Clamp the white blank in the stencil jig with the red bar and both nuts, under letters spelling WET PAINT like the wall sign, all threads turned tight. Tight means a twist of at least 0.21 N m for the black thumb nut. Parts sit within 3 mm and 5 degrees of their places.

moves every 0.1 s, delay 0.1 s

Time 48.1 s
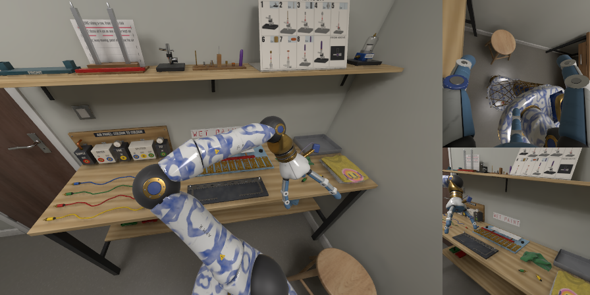C539 R569606321557578475474489404142t500418647i571541647m429541647e464568297

hold
B503499497
B510495490
B520490481
B528486473
B534483467
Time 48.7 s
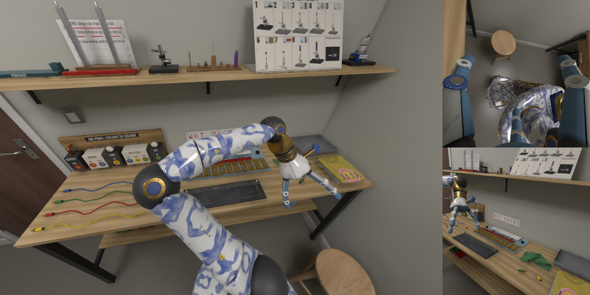C539 R569606321557578475474489404142t500418647i571541647m429541647e463568294

B537480463
B538480462
B536481464
B531484470
B523488477
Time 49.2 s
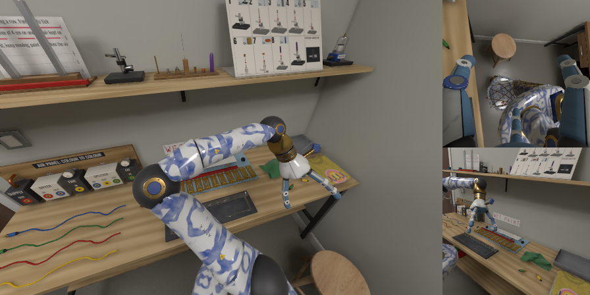C539 R569606321557578475474488404142t500418647i571541647m429541647e463568294

B515493485
hold
hold
hold
hold
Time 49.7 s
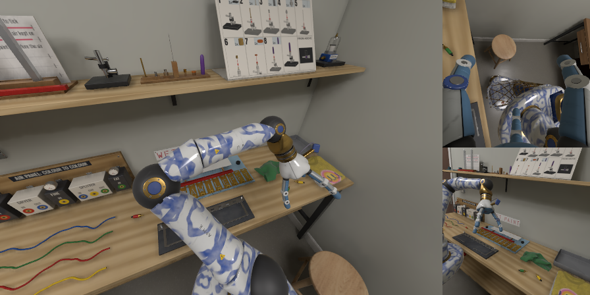C539 R569606321557578475474489404142t500418647i571541647m429541647e464568297

hold
hold
hold
R500499501500499500500
R499498502500497501500
R498495505499492501500
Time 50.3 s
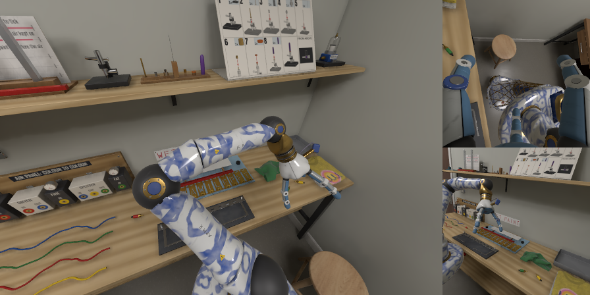C539 R569606321557578475474489404142t500418647i571541647m429541647e464568296

R497492510498487502500
R495490514498482503500e505482475
R495487517497476503500e508478467
R494485520496471502500e513476463
R492486524495468502500e518474461
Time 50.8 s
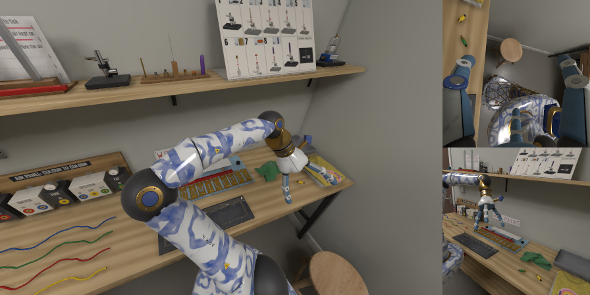C539 R567601328559580489504484401142t500418647i571541647m429541647e466561285

R490486527495464502500e525473461
R489487531494461502500e533472462
R488489535493458500500e541472466
R486493539493456499500e548474472
R482498543493454498500e553477481
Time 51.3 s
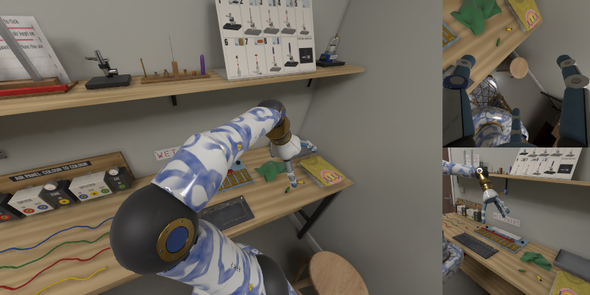C539 R561594345553582521567475430142t500418647i571541647m429541647e481546265

R478504546493453497500e556481491
R472510549493453495500e556484503
R465516550493452494500e553489514
R458523550494452493500e547493525
R452529548495453492500e539498533
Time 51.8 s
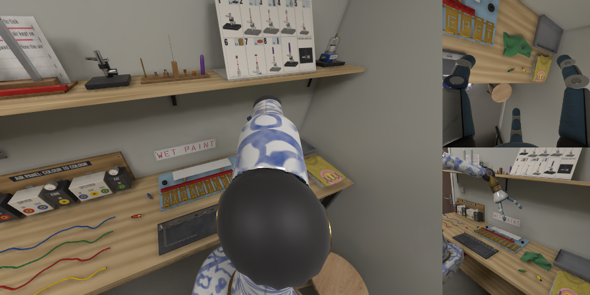C539 R546597371528584545592463512142t500418647i571541647m429541647e512536263

R445534544496455491500e530503540
R440538538496456490500e520507543
R438541531497458490500e511509545
R437542524498461491500e503511543
R439542516499464492500e496513540
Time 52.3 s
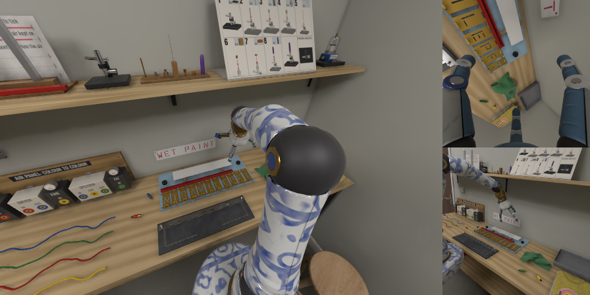C539 R518614392505586550549455574142t500418647i571541647m429541647e527538286

R442539510499467492500e491514535
R448535505500471493500e488513530
R456531501500476494500e488512524
R465526499500481495500e489510519
R474519498500486496500e491508513
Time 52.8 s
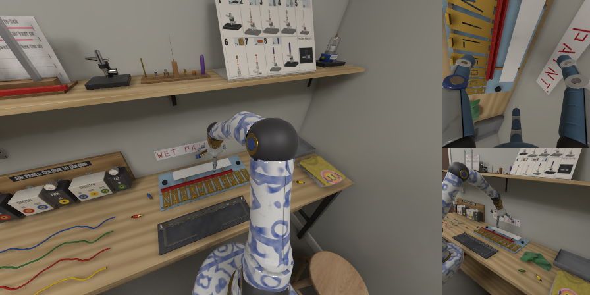C539 R486636399489589545489454588142t500418647i571541647m429541647e522545305

R483512498500491498500e494505508
R492505499501496500500
hold
R501500499500500500500
hold
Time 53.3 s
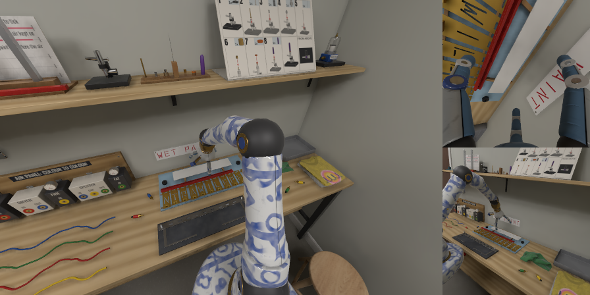C539 R475644399485589543470454584142t500418647i571541647m429541647e519548309

hold
R497501509496500499500t500505500i495497500m505497500
R493504519492500497500t500511500i491495500m509495500
R491513525488500495500t500512500i490494500m510494500
R491521525485500495500t500510500i491495500m509495500
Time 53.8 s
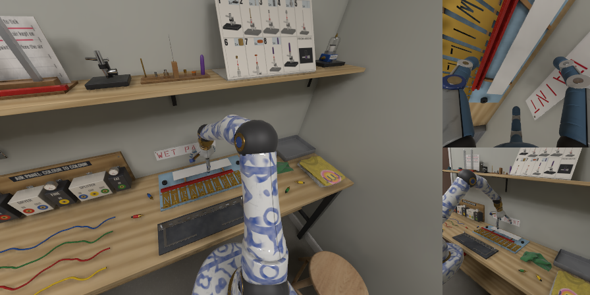C539 R474645402487592537469460586136t500423647i566538647m434538647e518552315

R492528521484500495500t500507500i491495500m509495500
R494530517484500494500t500505500i492495500m508496500
R495526512485500494500t500505500i497498500m503498500
R496520508486500495500i501500500m499500500
R498511504492500496500t500505501i488493500m512493500
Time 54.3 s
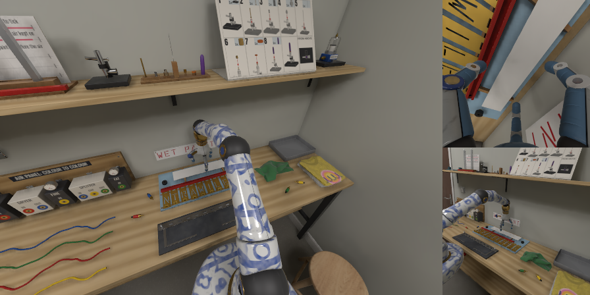C539 R471659412497600507466492594109t500436647i553531647m447531647e509577336

R500504502t500498500i499500500m501499500
R501500500500500500500t500501500i500500499
Rt500501499m496502499
hold
hold
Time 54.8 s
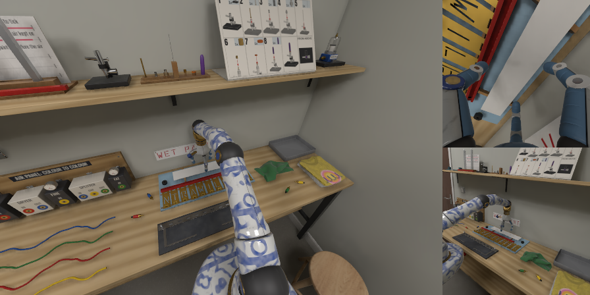C539 R471663412500600499466501594104t500440647i552530646m448530647e505586340

hold
hold
R500495500
R500490500
R502488501500501500500
R504489502
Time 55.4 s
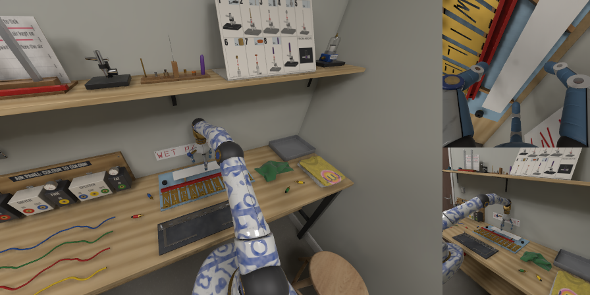C539 R471660413500600500466500594104t500440647i552530646m448530646e505586340

R503494501
hold
hold
hold
B505503500
B511507500
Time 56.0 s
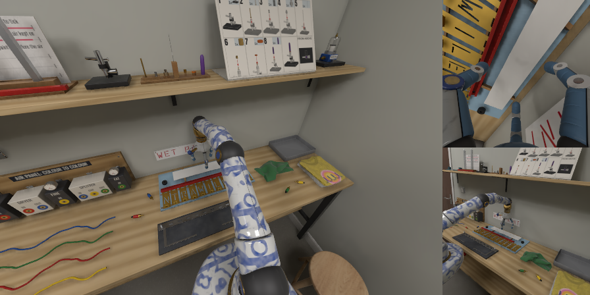C539 R472657413500600500467500594104t500440647i552530646m448530646e506585340

B513509500
B509507500
hold
hold
hold
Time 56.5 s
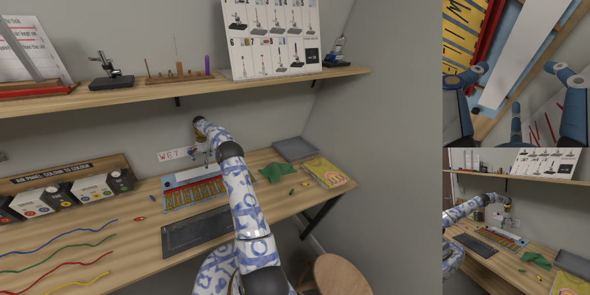C539 R472657413500600500467500594104t500440647i552530646m448530646e506585340

hold
R500501500
R500506500
R500512501
R500514501
R500513501
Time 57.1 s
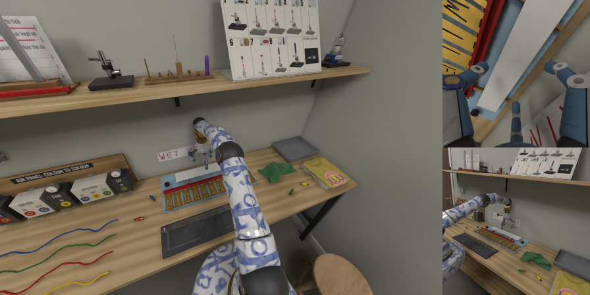C539 R472660413500600500467500594104t500440647i552530646m448530646e506586340

R500508500
R500503500
R500501500
hold
hold
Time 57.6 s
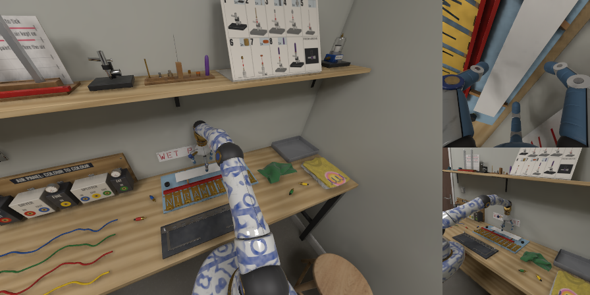C539 R472664413500600500467500594104t500440647i552530646m448530646e505588341

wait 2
R500500500
R500502499
R501504499
R501505499501500500500
R501506499
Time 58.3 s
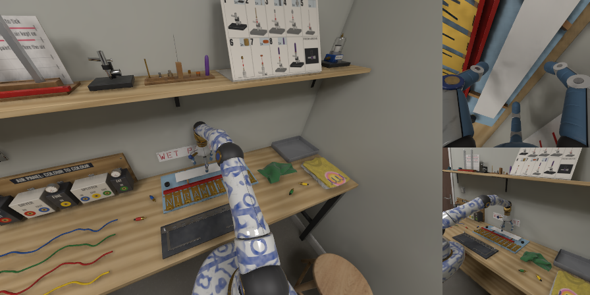C539 R472666413500600500467500594104t500440647i552530646m448530646e506588341

R500505499
R500505500
R500505500
R500505500
R500506500
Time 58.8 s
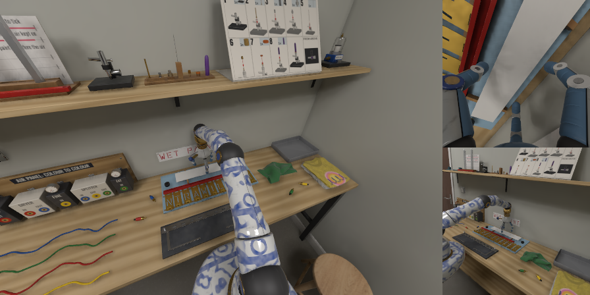C539 R472668413500600500467500594104t500440647i552530646m448530646e506588341

R500506500
R501505500
R501504499
R500503499
R500503500
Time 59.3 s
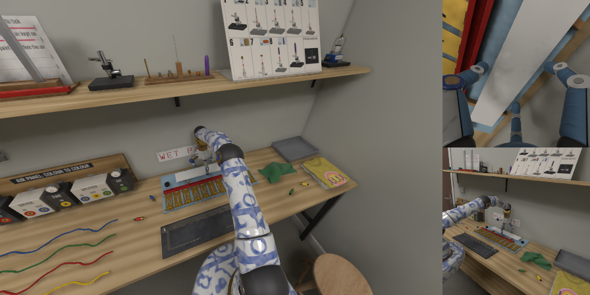C539 R472672413500600500467500594104t500440647i552530646m448530646e506589341

R500504501
R500504501
R500503500
R500503499
R500503500
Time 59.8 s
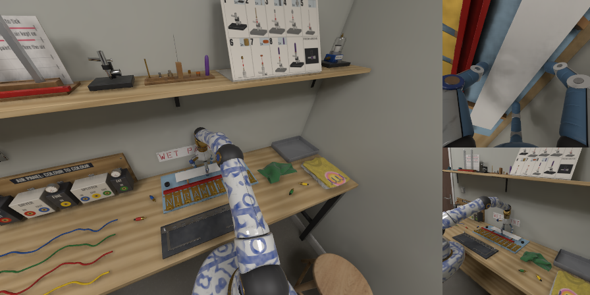C539 R472674413500600501467500594104t500440647i552530646m448530646e506590342

R500503500
R500503500
R501503500
hold
R500502499
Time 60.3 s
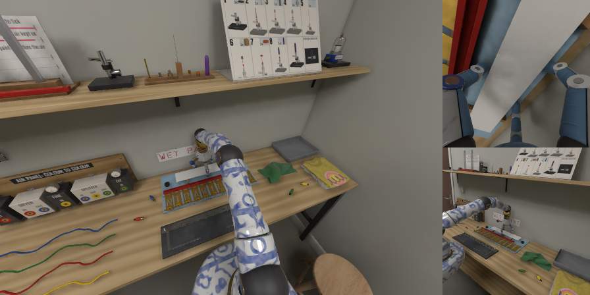C539 R472675413500600501467500594104t500440647i552530646m448530646e506590342

R500502499
R500503500
R500500500
Ri499500501
hold
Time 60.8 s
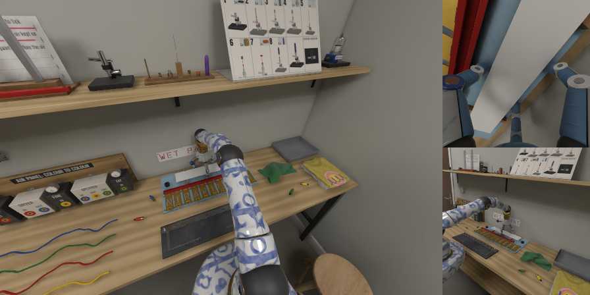C539 R472676413500600501467499594104t500440647i553530646m448529646e506590342

hold
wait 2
R500499500499500499500
R500497500
R500497500
hold
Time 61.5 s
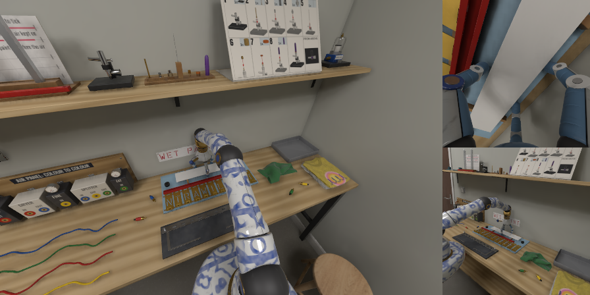C539 R472675413500600500467500594104t500440647i552530647m448529646e505591342

hold
Rt500505500i496498500m505497500
hold
Ri496498500m505497500
Rt500498500i496497500m505498500
Rm501500500
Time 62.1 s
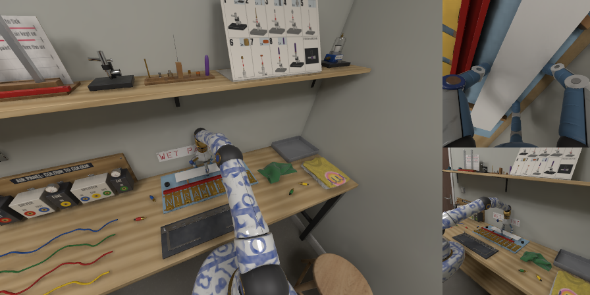C539 R472675413500600500467500594096t500444647i548528647m452528646e505591342

Ri496497500
Ri496498500
Ri496498500
Ri496498500
Ri496497500
Rt500505500m504497500
Rt500509500i493496499m509494500
Rt500510500i494496499
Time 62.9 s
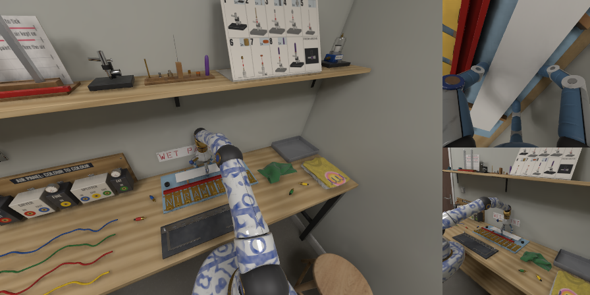C539 R472675413500600500467500594092t500441647i542525647m453527646e505591342

Rt500510500i492494499m508495500
Rm506495500
Ri494493499
Rm504495500
R500494500
R500484500
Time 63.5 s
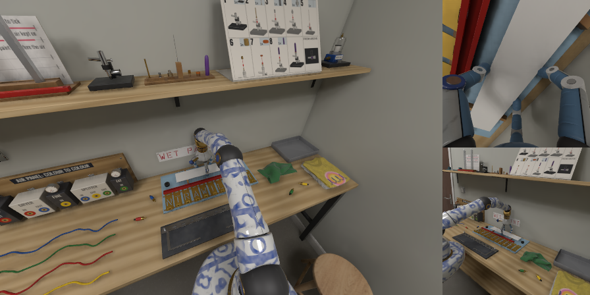C539 R472675413501600500467500594085t500444647i539525647m459525647e505591342

R499473495i494494499m505495499
R499465486
R498467475
R497477463
R497487455
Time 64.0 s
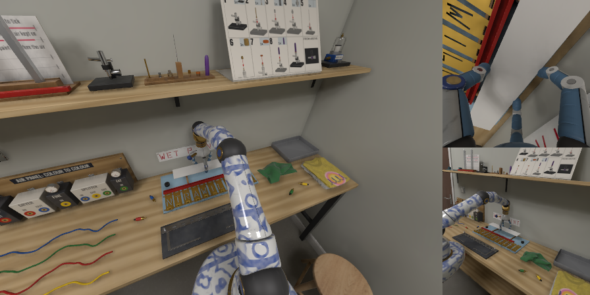C539 R471662409500600500467500594085t500444647i539525646m459525647e507578337

R496493451
R496497452
R496499455
R496500461
R497500468499500499500
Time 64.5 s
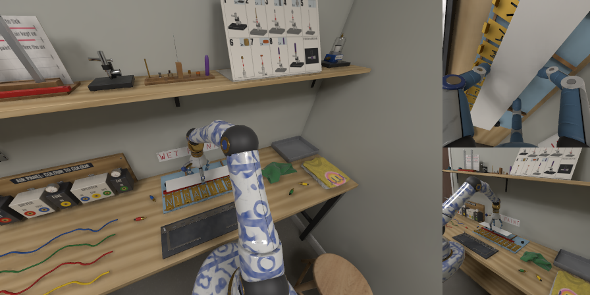C539 R469657382500600501467499594084t500444647i539525646m459525646e510559322

R498499479
R499499491
R500500498
hold
hold
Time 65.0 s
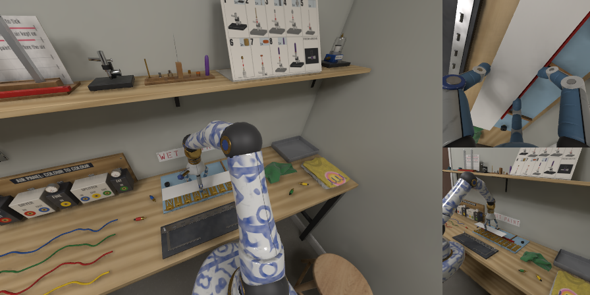C539 R468658372501600500466500594084t500444647i539525646m459525646e510554316

B497500500
B486500500
B472500500
B459500501
B449500501
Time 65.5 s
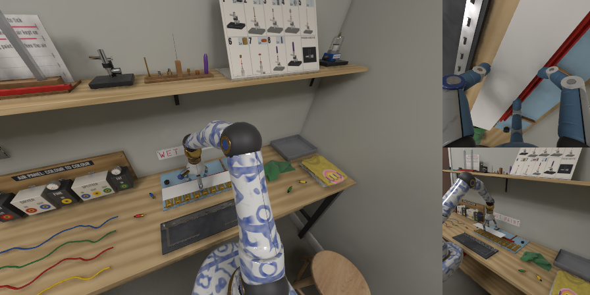C539 R468658372501600500466501594084t500444647i539525646m459525646e510554316

B443500501
B442500500
B444500500
B451500501
B461500501
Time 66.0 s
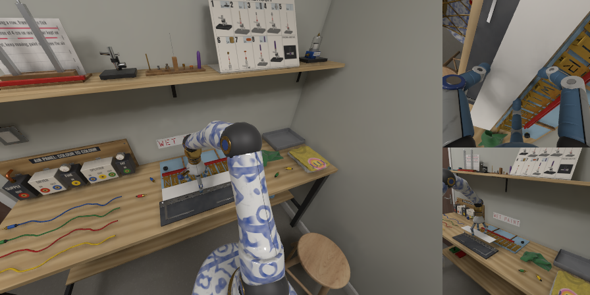C539 R468658372501600500466500594084t500444647i539525646m459525646e510554317

B473500500
B487500500
hold
hold
hold
